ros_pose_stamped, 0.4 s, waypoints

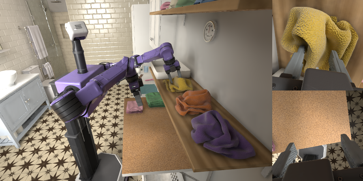R 449 -121 1231, 25 6 -97, 23 -97 0, 94. L 658 105 1263, 37 7 -93, -91 -17 -37, 52. Base. Camera 573 -786 1647, -18 86 -47, 98 19 -3
right_pose: {position: {x: 0.4490, y: -0.1214, z: 1.2305}, orientation: {x: -0.985, y: -0.114, z: -0.131, w: 0.016}}
right_gripper: {position: 0.0940}
left_pose: {position: {x: 0.6581, y: 0.1054, z: 1.2630}, orientation: {x: -0.756, y: 0.626, z: -0.119, w: 0.147}}
left_gripper: {position: 0.0520}
base: {forward: 0.0000, left: 0.0000, turn_left: 0.000}

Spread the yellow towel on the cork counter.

right_pose: {position: {x: 0.4486, y: -0.1214, z: 1.2307}, orientation: {x: -0.985, y: -0.114, z: -0.131, w: 0.016}}
left_pose: {position: {x: 0.6586, y: 0.1056, z: 1.2618}, orientation: {x: -0.756, y: 0.626, z: -0.120, w: 0.148}}
left_gripper: {position: 0.0450}
